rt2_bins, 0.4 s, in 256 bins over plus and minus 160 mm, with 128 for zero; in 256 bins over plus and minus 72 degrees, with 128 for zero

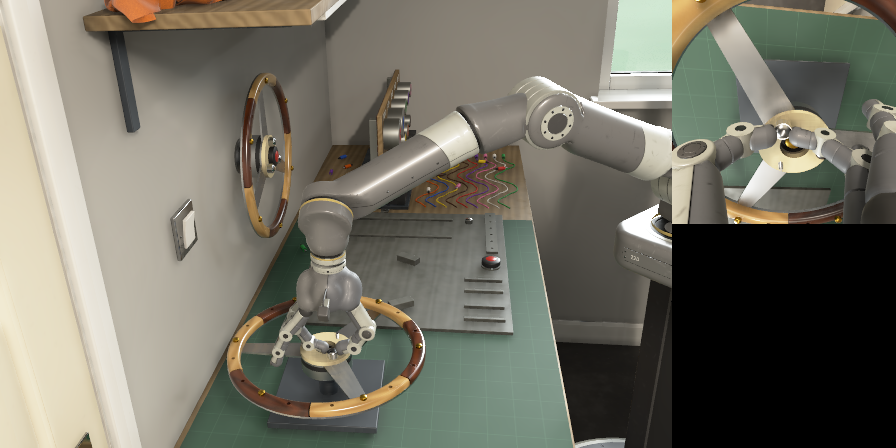R 745 -249 130, 2 -2 -100, 72 -69 3, 12, tips 0 -20 158, 30 96 176, 0 15 160, -30 99 175. Base. Camera 1310 634 879, -50 -75 -43, -81 58 -6

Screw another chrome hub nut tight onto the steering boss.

0 127 127 128 128 128 46 255 128 128 128 128 128 128 128 128 128 128 128 128 128 128 128
